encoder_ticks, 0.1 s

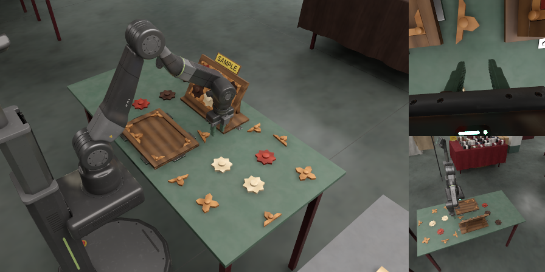R joints 8 41 83 8 57 -101, 557 -103 74, 0 12 -99, 100 -2 -1, 39. Torso joints 433. Base. Camera -176 -945 1061, 46 58 -67, 79 -62 0
2134,2518,2995,2143,2696,899,39,433,0,0,2048

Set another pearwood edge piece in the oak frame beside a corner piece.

2158,2578,2875,2150,2758,878,38,433,0,0,2048
